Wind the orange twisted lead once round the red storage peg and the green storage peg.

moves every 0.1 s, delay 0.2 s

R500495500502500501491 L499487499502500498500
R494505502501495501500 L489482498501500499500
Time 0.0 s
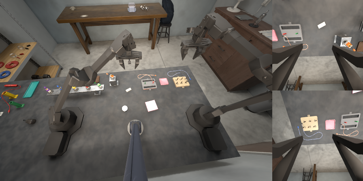C559 R580597365500600499400500497066 L488612358499600499400499497066

R485522507499486501485 L473475496499500501500
R474540512498475500500 L453470494497500502500
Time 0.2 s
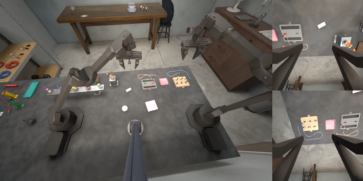C559 R580597365500600500400500496057 L488612358498600499400498497066

R465554517498466500490 L435463492498500501500
R458559523500459501500 L421467490
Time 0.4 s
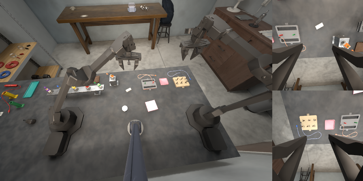C559 R578600366500600499401500489048 L485614358494600496400494498066

R452560528503454502490 L412473489503499496500
R448562531504451502500 L407478489506499493500
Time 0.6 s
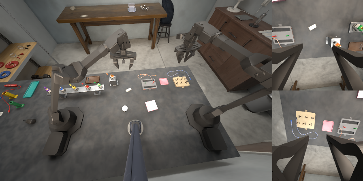C559 R573608368501600498404500471039 L476611357492599493400492498066

R447565531503450502500 L404480489508499491500
R448565530503451501500 L407482489508499491500
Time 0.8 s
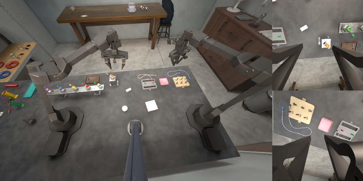C559 R566618373500600499415500448030 L463609355492599492400492498066

R451562529503453501500 L412483489507499492500
R455555526503458501500 L422485490507498493500
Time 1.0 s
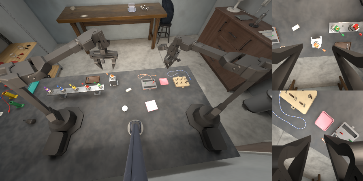C559 R558629377499600500433500426030 L449608354495600495400495498066

R462547523502464501500 L434486491506498493500
R471532518502475501500 L452488492
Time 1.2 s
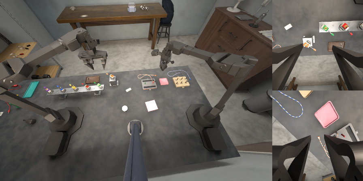C559 R551639381499600500454500411030 L435607352498600497400498498066

R481517512502485501500 L471489494
hold
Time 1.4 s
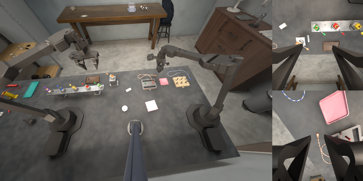C559 R546647384499600500472500404030 L426606351501600499400501497066

hold
R495497504502500501500 L497491498
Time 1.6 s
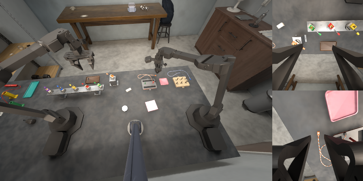C559 R543651386499600500480500402030 L421606351502600499400502497066

R494507501501504501500
R492519498500508500500
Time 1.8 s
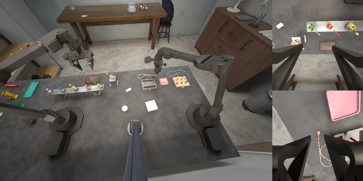C559 R543651386499600500480500402030 L421606351502600499400502497066

R492527496500510500500
R493530495499508500495
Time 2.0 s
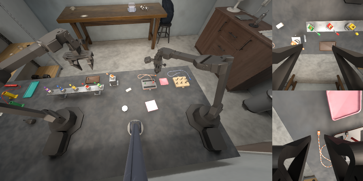C559 R543652386499600500478500402030 L421606351502600499400502497066

R496524497500505500500
R497517498
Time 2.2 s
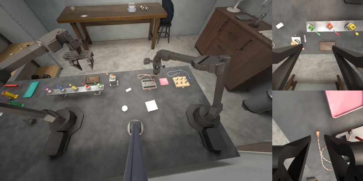C559 R542657385500600500472500404030 L421606351502600499400502497066

R498509499
R498502500
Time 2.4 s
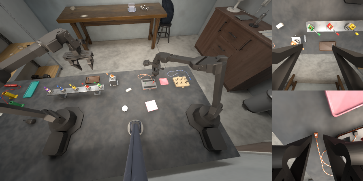C559 R541661385500600499470499405025 L421606351502600499400502497066

R497495503502500501500
R496488506503501502475
R496487506
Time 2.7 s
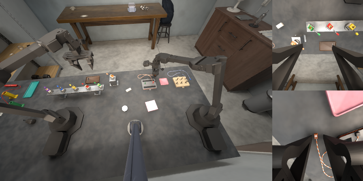C559 R541662385500600500469500405025 L421606351502600499400502497066

R497487508504501503500
hold
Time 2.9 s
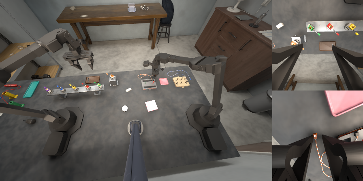C559 R541662384500600499470499405016 L421606351502600499400502497066

hold
hold
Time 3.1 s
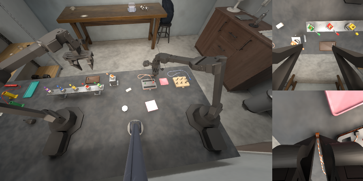C559 R541661385500600500469500405006 L421606351502600499400502497066

hold
R490466504504500503500
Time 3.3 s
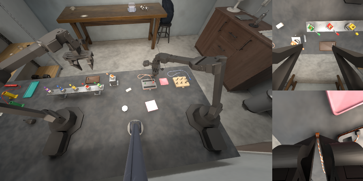C559 R541661385499600500469500405006 L421606351502600499400502497066

R481447503505500504500
R472438501503500503500
R466435498502499502500
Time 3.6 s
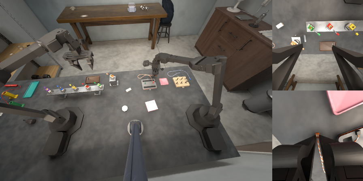C559 R541661385500600500469500405006 L421606351502600499400502496066

R461429497502498502500
R456423497503496503500
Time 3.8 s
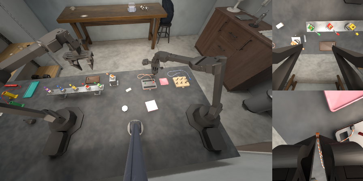C559 R538656385500600500469500405006 L421606351502600499400502496066

R451411497508493507500
R446401496514490513500
